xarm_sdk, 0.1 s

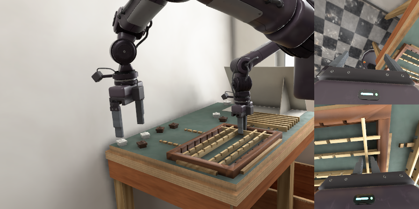R 435 -234 55, 0 0 -100, -1 -100 0, 22. L 476 373 237, 0 0 -100, 31 -95 0, 110. Base. Camera -97 867 462, 67 -71 -22, -74 -67 -8
right.set_servo_cartesian([434.5, -234.3, 54.7, 179.9, -0.1, -0.3])
right.set_gripper_position(170)
left.set_servo_cartesian([476.3, 373.2, 236.6, 180.0, 0.2, 18.2])
left.set_gripper_position(850)
base.move(0.0, 0.0, 0.0)

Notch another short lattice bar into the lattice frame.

right.set_servo_cartesian([433.8, -242.8, 79.8, 179.9, -0.1, -0.3])
left.set_servo_cartesian([476.5, 373.2, 236.3, 180.0, 0.2, 18.2])
base.move(0.0, 0.2, 0.0)
